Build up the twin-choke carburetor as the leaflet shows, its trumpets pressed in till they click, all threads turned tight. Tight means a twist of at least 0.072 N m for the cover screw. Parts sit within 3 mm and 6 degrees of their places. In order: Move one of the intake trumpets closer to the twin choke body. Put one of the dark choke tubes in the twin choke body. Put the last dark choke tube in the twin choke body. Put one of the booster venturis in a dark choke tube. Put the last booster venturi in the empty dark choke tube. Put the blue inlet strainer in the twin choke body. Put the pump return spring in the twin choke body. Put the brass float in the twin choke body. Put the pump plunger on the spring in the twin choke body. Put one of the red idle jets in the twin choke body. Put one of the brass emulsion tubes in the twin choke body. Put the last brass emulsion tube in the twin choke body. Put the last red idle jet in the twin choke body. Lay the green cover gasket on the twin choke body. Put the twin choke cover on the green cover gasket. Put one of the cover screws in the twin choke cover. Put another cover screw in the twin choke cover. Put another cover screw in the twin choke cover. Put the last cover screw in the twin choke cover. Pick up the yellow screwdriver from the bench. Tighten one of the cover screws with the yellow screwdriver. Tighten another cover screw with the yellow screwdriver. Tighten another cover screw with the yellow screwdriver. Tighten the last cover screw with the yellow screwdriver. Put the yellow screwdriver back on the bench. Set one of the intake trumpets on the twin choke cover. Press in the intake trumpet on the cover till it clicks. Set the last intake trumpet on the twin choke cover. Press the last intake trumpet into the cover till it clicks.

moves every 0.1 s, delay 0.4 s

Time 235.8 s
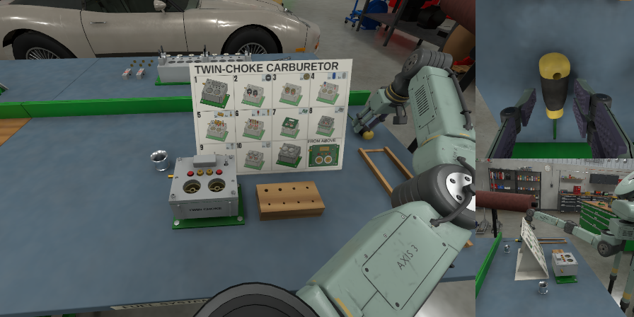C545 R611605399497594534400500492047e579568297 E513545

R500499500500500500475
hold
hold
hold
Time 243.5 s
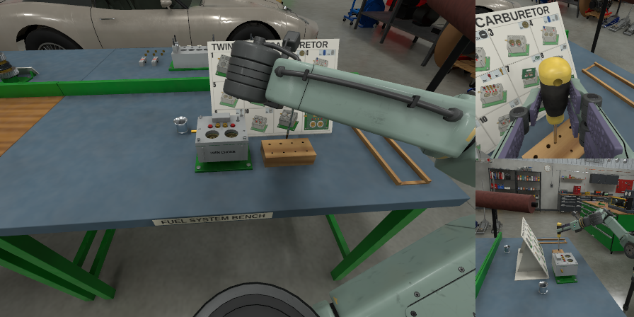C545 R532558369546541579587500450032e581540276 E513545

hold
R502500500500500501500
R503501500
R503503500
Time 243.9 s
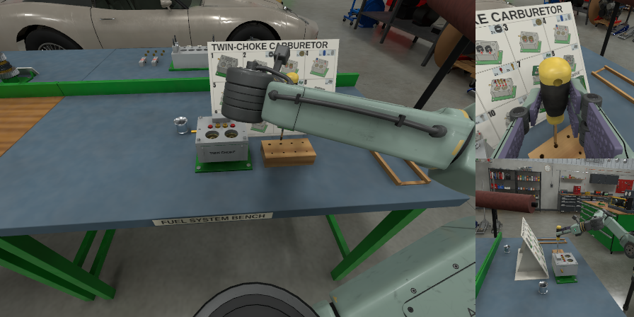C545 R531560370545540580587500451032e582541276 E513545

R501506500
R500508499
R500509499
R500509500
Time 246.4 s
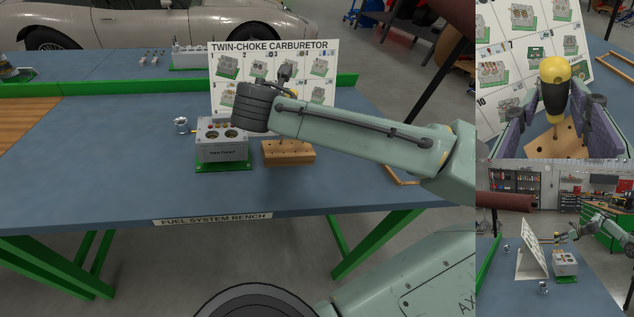C545 R533572372543547578587501451044e584547277 E513545

R501500503482500509500
R501500503477500512500
R502500502477500513500
R502500502477500513500
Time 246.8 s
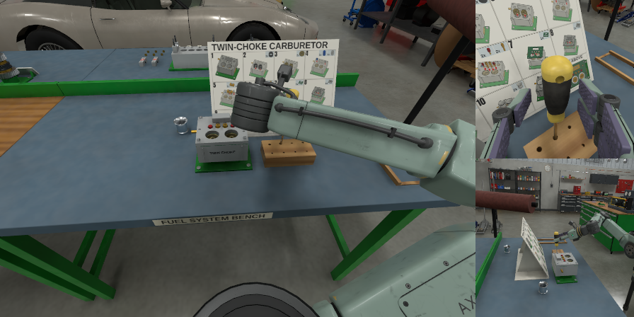C545 R533572372542549576587500451059e583546278 E513545

R501501502478500513500e491498517
R500502502478500513500
R501502502477500513500
R501503502477500513500
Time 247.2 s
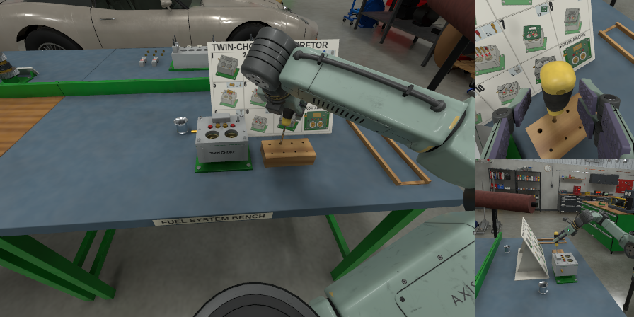C545 R534572373531577556587500451059e581546283 E513545

R500504501478500513500e486501523
R500506500478500512500e484494520
R500507500480500511500e484494519
R500505500487500507500
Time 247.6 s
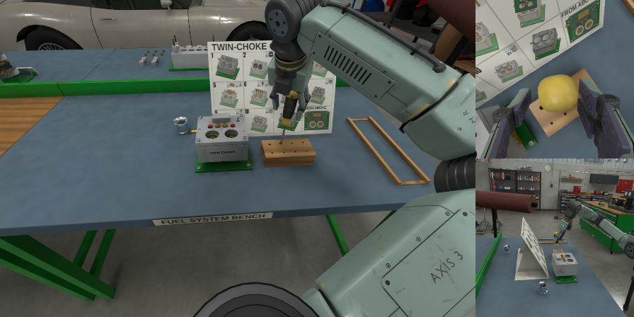C545 R534572374517594530587500451059e577546290 E513545

hold
hold
hold
R502500502499501501486
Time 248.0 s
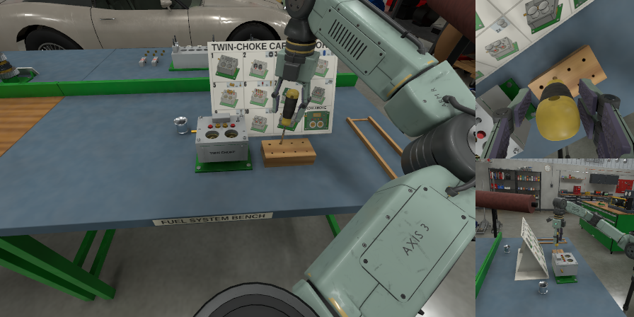C545 R534575374497600495587500451059e570546300 E513545

R504501503498501502500
R503501502498500502464
hold
hold
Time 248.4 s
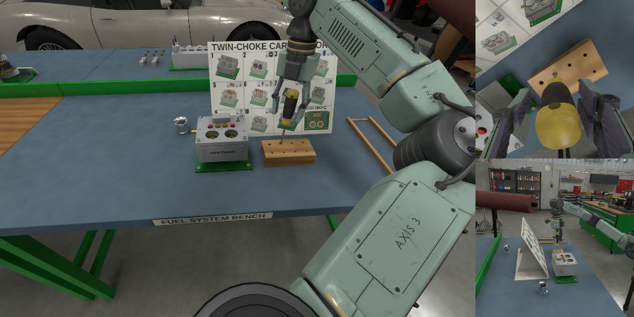C545 R534575374496600494588500452059e570546301 E513545

hold
hold
hold
hold
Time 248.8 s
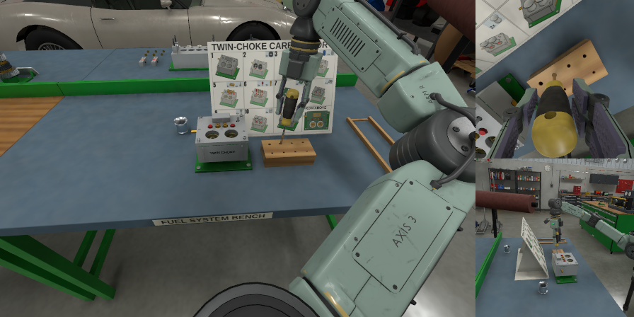C545 R535575375494599491587501451035e569547302 E513545

hold
hold
hold
R500498500
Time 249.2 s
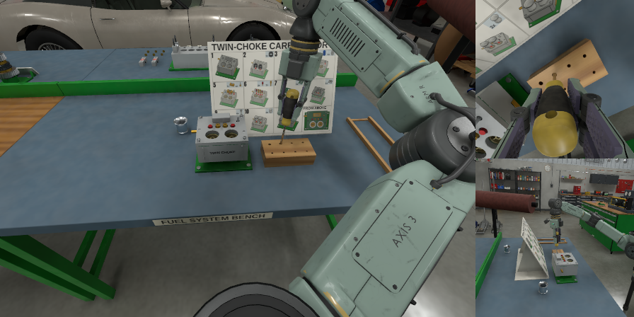C545 R535575375494599491587501451031e569547302 E513545

R500493500e501492499
R500488500e501486499
R500488499e501488499
Re500495499
hold
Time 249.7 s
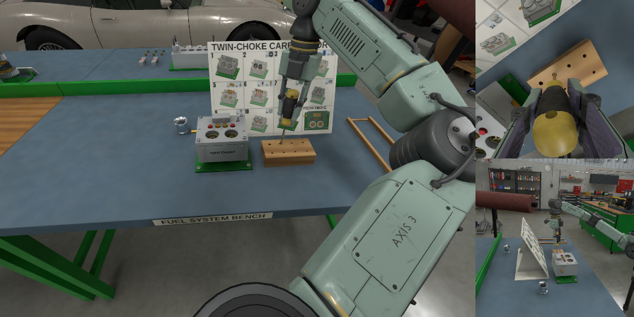C545 R535575375494599491587501451031e569546302 E513545

hold
hold
R495494496505500497500
R492489492509500494500
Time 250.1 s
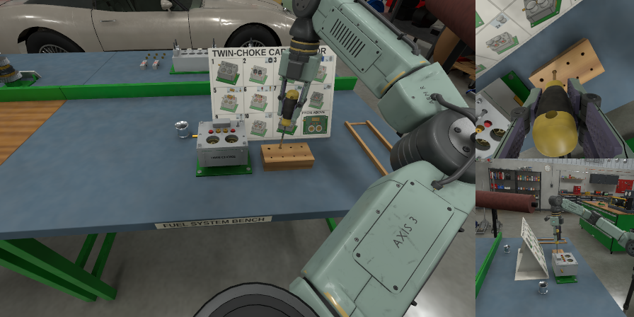C545 R535576375494599491587501451031e570547301 E513545

R494483492507500495500
R498482497
R496483499500497500500
R490483497500494500500e493490502
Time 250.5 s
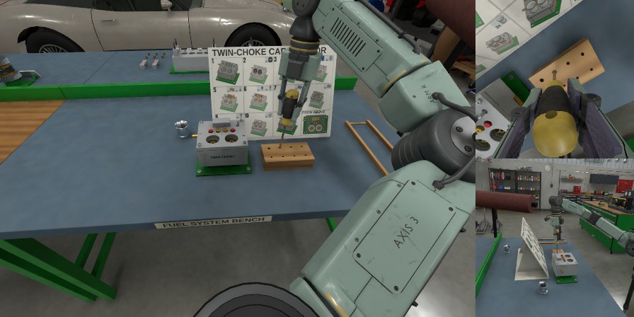C545 R533574373497600496587501451031e571544298 E513545

R484477494500490500500e491487503
R478471493500487500500e487486505
R470469492500484500500e483484508
R464469492500482500500e479480508
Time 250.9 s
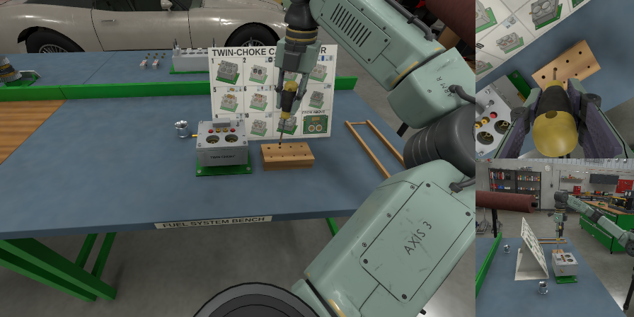C545 R531567372500600500589500454031e569541298 E513545

R457473492500481500500e476479509
R453481494500482500500e475484511
R451489498500482501500e474489515
R449493501499481501500e472493519
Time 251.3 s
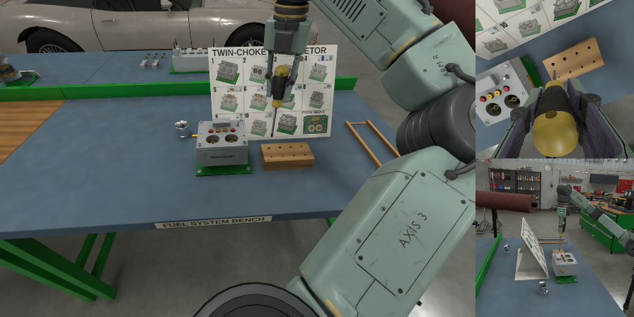C545 R523556369500600500595500469031e565536300 E513545

R449496503500481500500e469496521
R449498507500481500500e466498522
R454499514500483500500e463499521
R459500520500484501500e462499519
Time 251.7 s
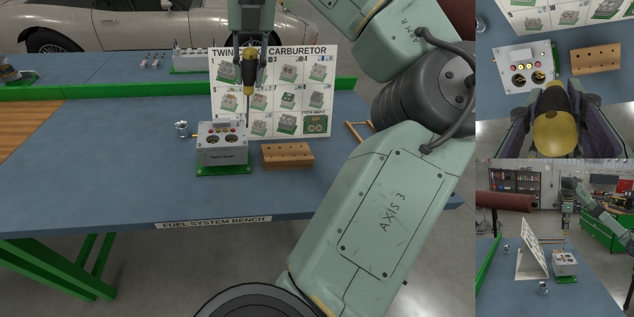C545 R501547367500600500600500500031e551528307 E513545

R468501523501485501500e464500516
R478503523501488500500e471502512
R488505517501492500500e482503508
R494507511501495500500
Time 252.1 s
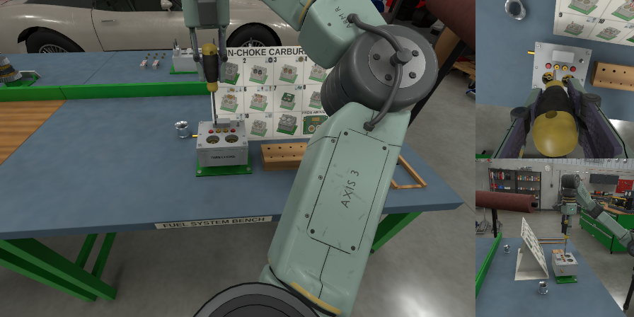C545 R480547371500600499596500527031e534527316 E513545

R498505505
hold
hold
hold
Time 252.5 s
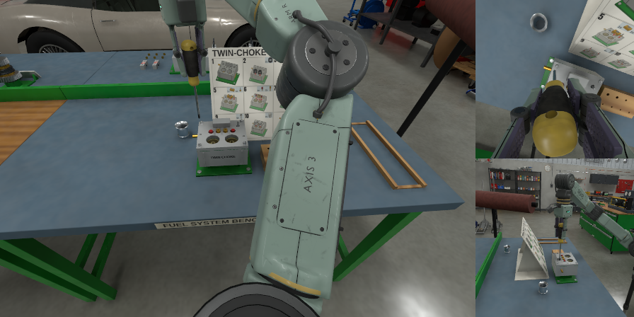C545 R471548378500600499591500541031e526528320 E513545

R504504499
R507507499
R506508499
R502506500500504501500
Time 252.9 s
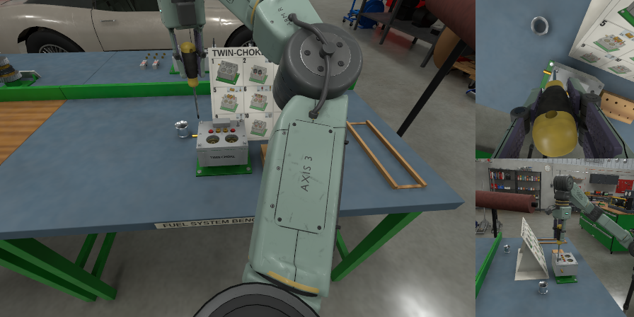C545 R471549380500600500590500543031e525529320 E513545

R500504500500523500500e502497497
R499503500500544500500e500492494
R499503500500556500500
R499503501499558500500e500500500
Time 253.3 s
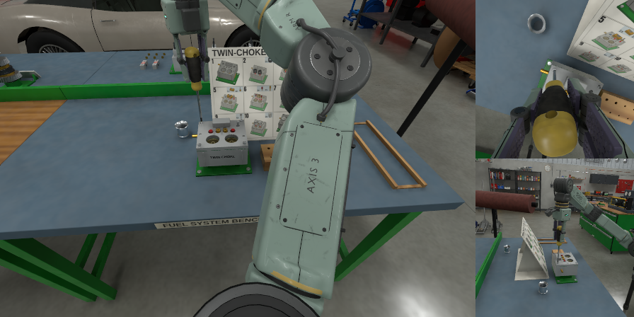C545 R473552379499600500591500541031e529530320 E513545

R498503501499557500500
R498503501500558500500
R498503501500558500500
R499503501500558500500
